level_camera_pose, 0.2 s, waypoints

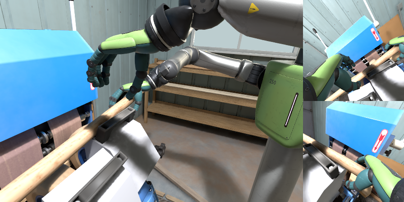R -88 270 568, -28 88 -37, -96 -27 8, 51, tips 17 18 125, 22 83 127, 4 84 127, -14 83 122, -30 88 110. L -67 111 358, -28 95 12, 87 31 -38, 50, tips 15 -14 124, 21 -80 126, 4 -80 125, -12 -80 122, -27 -82 109. Camera 1422, 2 37 93, 100 -4 0
R478567392472588463404473508051t500500500i500500500m500500500r500500500l500500500 L483528340472595512587531462050t500500500i500500500m500500500r500500500l500500500

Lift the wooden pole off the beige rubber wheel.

R478567392472588462404473508000t505537493i501481498m501480495r500481496l499480503 L483528339472595512587531462050r500499500
